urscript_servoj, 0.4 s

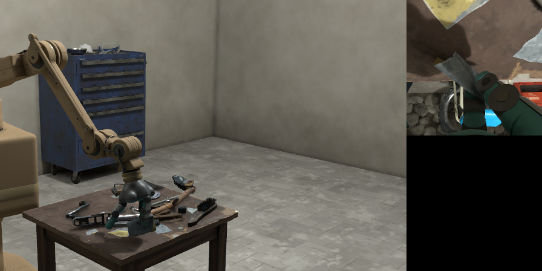R joints 72 73 139 -2 73 -48, 253 -697 660, 6 -29 -95, 92 -37 17, 60, tips 0 -98 107, 11 6 121, -10 6 120. Torso joints 20. Camera -617 -1948 1262, 65 73 -22, 75 -66 3
servoj([1.2488, 1.2730, 2.4328, -0.0422, 1.2688, -0.8401])
rq_move(139)
set_thumb([0.000, -0.098, 0.107])
set_index([0.011, 0.006, 0.121])
set_middle([-0.010, 0.006, 0.120])
set_torso([0.020])

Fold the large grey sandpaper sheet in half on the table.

servoj([1.2626, 1.2644, 2.5102, -0.0056, 1.1342, -1.1327])
rq_move(168)
set_index([0.008, 0.004, 0.119])
set_middle([-0.007, 0.004, 0.119])
